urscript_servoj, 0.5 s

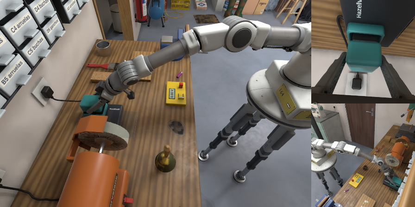R joints -8 76 16 37 -42 27 35, 859 156 93, 71 2 -71, -3 100 0, 68. Torso joints 350. Camera 573 535 627, 5 -60 -80, -100 -8 0
servoj([-0.1395, 1.3272, 0.2712, 0.6445, -0.7372, 0.4708, 0.6190])
rq_move(38)
set_torso([0.350])

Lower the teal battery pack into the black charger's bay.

servoj([-0.1407, 1.2792, 0.2420, 0.7285, -0.7463, 0.4370, 0.6638])
rq_move(1)
